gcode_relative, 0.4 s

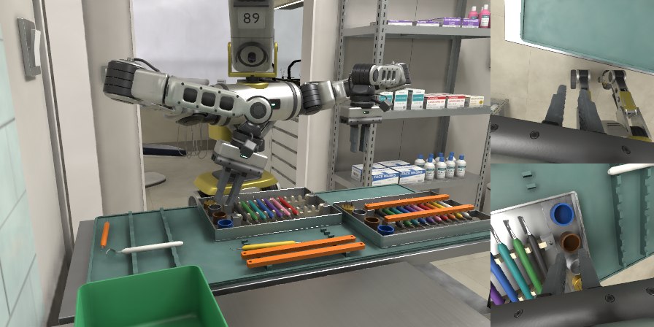R 378 -276 67, -8 -35 -93, -22 -91 36, 19. L 316 197 117, 0 0 -100, -21 -98 0, 19. Base. Camera 1096 -644 370, -83 49 -27, 50 86 0

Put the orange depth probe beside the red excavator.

T1 G91 G1 X-28.7 Y-109.7 Z-0.4 A6.0 B-1.5 C-0.7 S19.3
